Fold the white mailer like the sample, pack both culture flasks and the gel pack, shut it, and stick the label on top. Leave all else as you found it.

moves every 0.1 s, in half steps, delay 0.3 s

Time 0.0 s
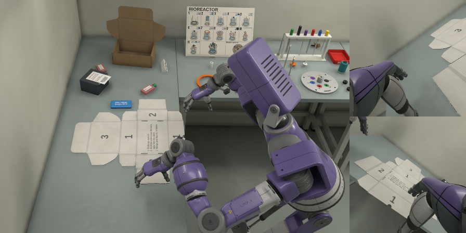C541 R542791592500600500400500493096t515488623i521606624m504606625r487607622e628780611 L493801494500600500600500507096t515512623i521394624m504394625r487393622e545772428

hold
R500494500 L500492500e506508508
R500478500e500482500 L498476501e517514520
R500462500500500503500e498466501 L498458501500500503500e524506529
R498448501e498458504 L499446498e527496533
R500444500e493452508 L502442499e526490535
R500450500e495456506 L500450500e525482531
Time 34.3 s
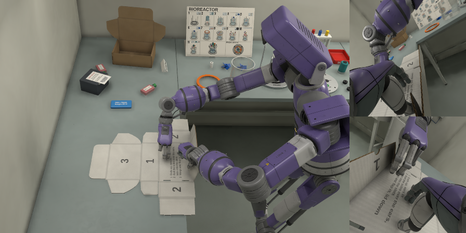C541 R506825558499600503495503400050t515514624i523578626m506579626r490540566e573764600 L529817537493598516536518409049t514485625i524420625m506421625r490460566e577746450

hold
L496500498e496492500
L481482486504494502500
L467460471508486503500
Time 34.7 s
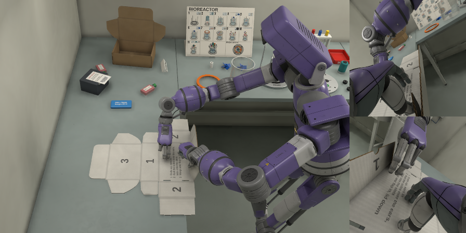C541 R506826558499600503495503400050t515514624i524579625m506580625r490540566e573764600 L529817537493598516536518409049t515484624i524420625m506421625r490460566e577746450

L468450457513478505500t501501501
L480448454515474507500
Rm500500501 L507452465515472509500t500501501e557518442
L532456477517472510500e577550445
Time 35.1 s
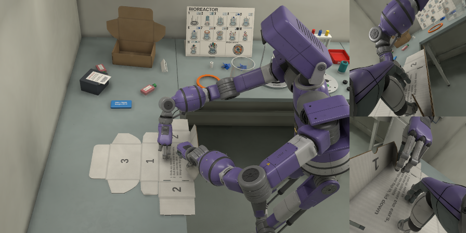C541 R506826558499600503495503400050t515514624i524579625m506580625r490540566e573764600 L526813534491598519540521411049t515484624i524420625m506421625r490460566e578743447

L551468487517472512500t499500500e592574457
L562480498515472513500
L571500509515470515500
Ri502503501 L574520517515470515500
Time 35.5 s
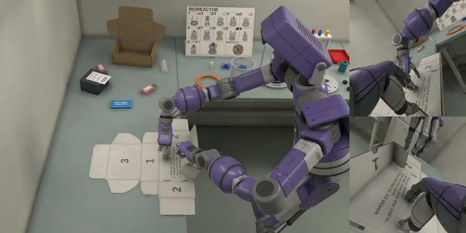C541 R506826558499600503495502400050t515514624i524579625m506580625r490540566e573764600 L527802527480594527555533424050t515486625i524420625m506421625r490460566e589747436

L552544517516470517500
L521562510514472517500
Ri502503500m499500500 L484546503507482509500
L452514500
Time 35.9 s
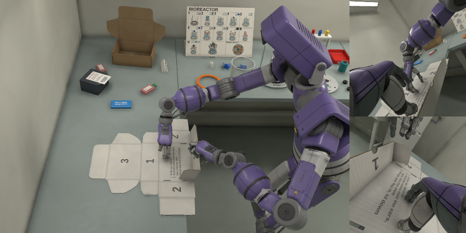C541 R506826558499600503495503400050t515514624i524579625m506580625r490540566e573764600 L541801528465588532565548441050t515486625i524420625m506421625r490460566e611766434

Rm499499500 L446496501
Ri502503501 L462494502
L474496500
Rm500499501 L476494500
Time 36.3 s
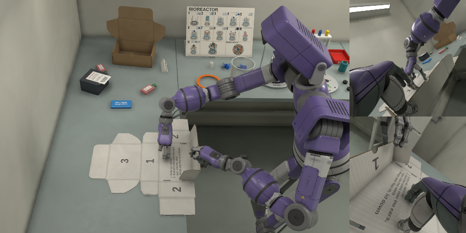C541 R506826558499600503495503400051t515514624i524580625m506580625r490540566e573764600 L539808529454583531568556453050t515486625i524420625m506421625r490460566e621778442

L482470496500498498500
L485444489498496496500
Ri502503502 L456446478495494494500t499496499e450458481
Rm500499502 L421468467493492493500
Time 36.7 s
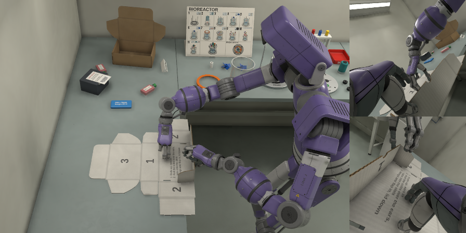C541 R506826558499600503495503400050t515514624i524579625m506580625r490540566e573764600 L533806529454583531568556453051t515487625i524420625m506421625r490460566e616777443

L404488457493490491500t500499500
Rm500499501 L405502453491488493500
L411520446489486495500
Ri501504500 L416538442488482497500
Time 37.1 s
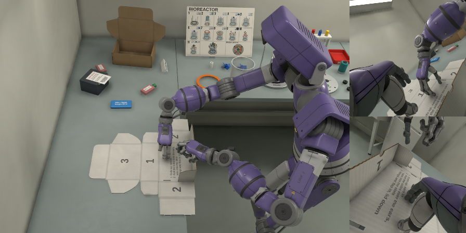C541 R506826558499600503495503400050t515514624i524579626m506579626r490540566e573764600 L523797525456586527572552455050t515485624i524420625m506421625r490460566e606769440

L418546439486482499500
L422548443488484499500
L425554449490488501500
L429560454494492501500
